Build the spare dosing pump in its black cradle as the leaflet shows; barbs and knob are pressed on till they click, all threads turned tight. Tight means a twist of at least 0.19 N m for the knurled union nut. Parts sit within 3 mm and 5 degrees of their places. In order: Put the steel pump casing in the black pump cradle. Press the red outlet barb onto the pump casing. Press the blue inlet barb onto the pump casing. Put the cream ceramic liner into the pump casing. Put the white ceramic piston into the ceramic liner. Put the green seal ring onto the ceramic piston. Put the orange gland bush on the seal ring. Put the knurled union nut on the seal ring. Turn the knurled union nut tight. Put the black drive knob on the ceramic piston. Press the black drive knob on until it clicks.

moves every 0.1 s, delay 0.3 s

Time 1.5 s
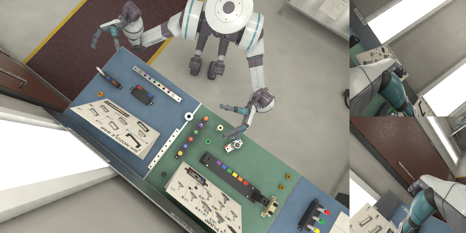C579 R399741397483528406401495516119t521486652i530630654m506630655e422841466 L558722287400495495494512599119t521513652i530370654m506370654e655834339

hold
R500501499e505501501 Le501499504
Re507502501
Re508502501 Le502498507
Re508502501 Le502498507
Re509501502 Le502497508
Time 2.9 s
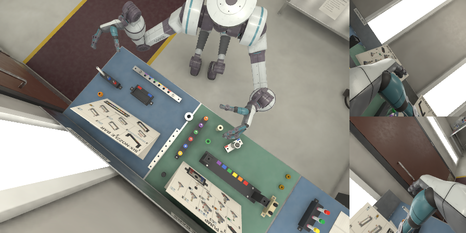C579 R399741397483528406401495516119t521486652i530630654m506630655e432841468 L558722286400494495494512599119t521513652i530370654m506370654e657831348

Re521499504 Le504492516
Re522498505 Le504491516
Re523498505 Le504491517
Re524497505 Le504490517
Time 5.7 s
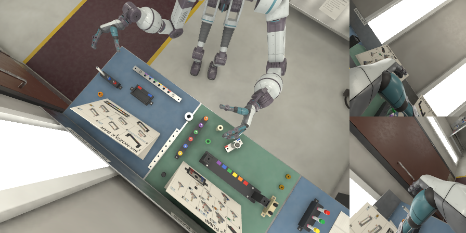C579 R399742397483528406401495516119t521486652i530630654m506630655e497818483 L558723286400494495494512599119t521513652i530370654m506370654e670794390

Re520480504 Le508477509
Re519480504 Le508475508
Re519479504 Le509474507
Re517480503 Le509474506
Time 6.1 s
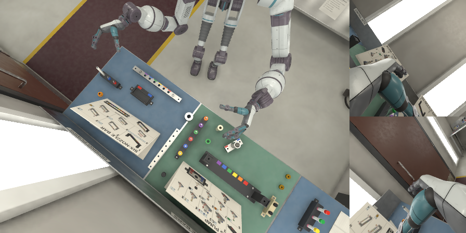C579 R399742397483528406401495516119t521486652i530630654m506630655e506810485 L558723286400494495494512599119t521513652i530370654m506370654e673785394

R501500500e515482502 Le508476505
Re512484502 L500500500e507478503
R500499500e510486502 Le507479502
Re509486501 L500498500e507479501
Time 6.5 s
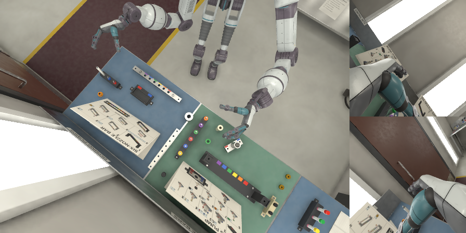C579 R399742397483528406401495516119t521486652i530630654m506630655e514801487 L558723287400494495494512599119t521513652i530370654m506370654e677774398

Re508487501 Le507480500
Re507489501 Le507481500
Re506490501 Le507483499
R500498500e505491500 L500497500e506484499
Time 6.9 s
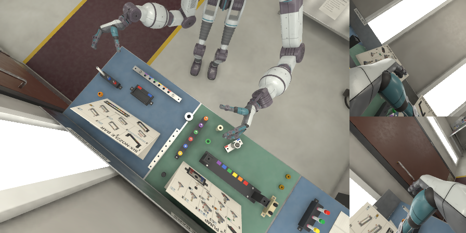C579 R399742398483529406401495516119t521486652i530630654m506630655e519795488 L558723287400494495494512599119t521513652i530370654m506370654e681765399

Re504492500 L500498500e505486499
L500498499e504488498
Le504490498
L500497500
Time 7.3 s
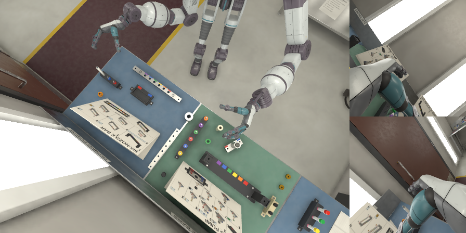C579 R399742398483528406401495516119t521486652i530630654m506630655e522790488 L558722287400494495494512599119t521513652i530370654m506370654e684757399

hold
L500500500
hold
hold
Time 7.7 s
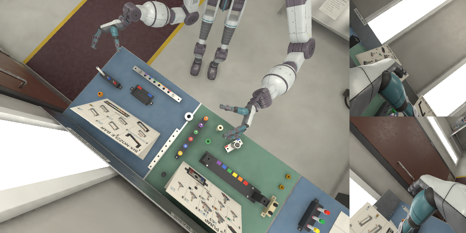C579 R399742398483529406401495516119t521486652i530630654m506630655e523788489 L558722286400494495494512599119t521513652i530370654m506370654e685753398

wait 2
Ri498500500m500490500
Ri496500500m500463493
Ri493500499m501436468
Ri494500499m502439450
